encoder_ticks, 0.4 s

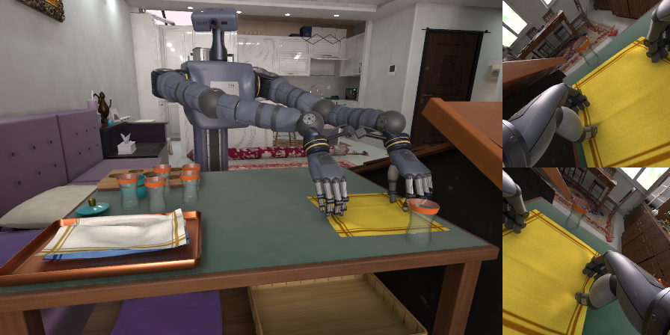R joints 78 -14 -89 27 47 -59 71, 733 64 16, 5 8 -100, 96 -27 3, 39, tips 15 20 124, 21 74 126, 4 74 126, -13 75 122, -27 77 109. L joints 69 17 -45 30 57 -53 -13, 783 239 15, 2 -4 -100, -96 27 -3, 41, tips 15 -18 124, 21 -74 125, 4 -74 125, -12 -74 122, -28 -77 110. Torso joints 577. Base. Camera 1234 -391 286, -88 40 -26, 41 91 0
2933,1891,1033,2360,2580,1372,2859,39,15,20,124,21,74,126,4,74,126,-13,75,122,-27,77,109,2831,2236,1540,2393,2697,1450,1898,41,15,-18,124,21,-74,125,4,-74,125,-12,-74,122,-28,-77,110,577,0,0,2048

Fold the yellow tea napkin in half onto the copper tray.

2930,1883,1035,2342,2583,1378,2850,41,14,18,124,21,74,126,4,74,126,-13,75,122,-27,76,109,2833,2228,1543,2370,2701,1459,1883,30,15,-25,124,21,-72,125,4,-73,125,-12,-72,122,-28,-74,109,577,0,0,2048
